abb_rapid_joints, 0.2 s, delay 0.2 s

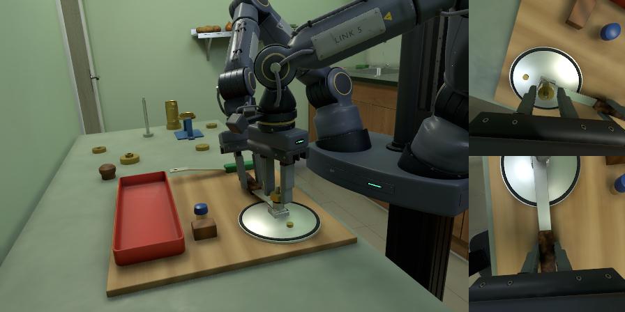R joints 2 40 23 102 -29 38 -36, 480 -44 30, 10 32 -94, 95 -31 0, 25. L joints 1 44 26 83 -40 69 -141, 528 105 69, 0 0 -100, 2 -100 0, 37. Torso joints 478. Base. Camera 907 566 332, -51 -80 -30, -83 55 -6
T_ROB_R: MoveAbsJ [2.5,39.8,23.0,102.2,-28.6,38.3,-36.1], vmax, fine, tool0;
T_ROB_R: g_MoveTo 25.0;
T_ROB_L: MoveAbsJ [0.8,44.4,26.0,82.8,-39.8,68.9,-140.6], vmax, fine, tool0;
T_ROB_L: g_MoveTo 36.6;
Set_torso [477.8];
Set_base [0.0,0.0,0.0];

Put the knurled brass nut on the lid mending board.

T_ROB_R: MoveAbsJ [2.5,39.8,23.0,102.2,-28.6,38.3,-36.2], vmax, fine, tool0;
T_ROB_R: g_MoveTo 0.0;
T_ROB_L: MoveAbsJ [2.4,45.3,29.0,82.3,-41.9,70.4,-156.2], vmax, fine, tool0;
T_ROB_L: g_MoveTo 0.0;
Set_base [-0.1,0.0,0.0];
